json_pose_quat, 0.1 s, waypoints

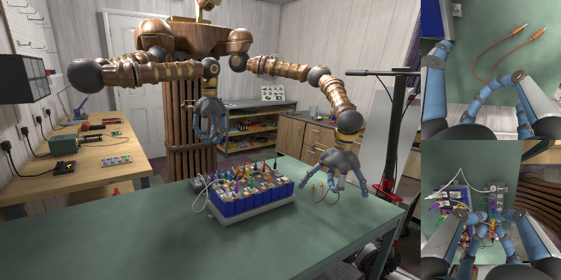R 450 -135 248, 0 0 -100, -71 71 0, 30, tips 0 -25 179, 25 0 179, 0 25 179, -25 0 179. L 773 257 75, -1 0 -100, -77 64 1, 0, tips 0 7 162, 115 0 177, 0 -8 162, -116 0 177. Base. Camera 1189 -501 529, -84 42 -33, 45 90 1
{"right": {"position": [0.450, -0.135, 0.248], "rotation": [0.002, -0.384, 0.923, 0.000], "gripper": 0.030, "thumb": [0.000, -0.025, 0.179], "index": [0.025, 0.000, 0.179], "middle": [0.000, 0.025, 0.179], "ring": [-0.025, 0.000, 0.179]}, "left": {"position": [0.773, 0.257, 0.075], "rotation": [0.006, 0.422, -0.906, -0.002], "gripper": 0.000, "thumb": [0.000, 0.007, 0.162], "index": [0.115, 0.000, 0.177], "middle": [0.000, -0.008, 0.162], "ring": [-0.116, 0.000, 0.177]}, "base": [0.000, 0.000, 0.000]}

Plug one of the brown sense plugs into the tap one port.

{"right": {"position": [0.449, -0.135, 0.248], "rotation": [0.000, -0.383, 0.924, -0.003], "gripper": 0.031, "thumb": [0.000, -0.026, 0.179], "middle": [0.000, 0.026, 0.179]}, "left": {"position": [0.805, 0.230, 0.025], "rotation": [0.002, 0.424, -0.905, -0.001], "thumb": [0.000, -0.002, 0.155], "middle": [0.000, 0.007, 0.150], "ring": [-0.118, 0.000, 0.177]}}
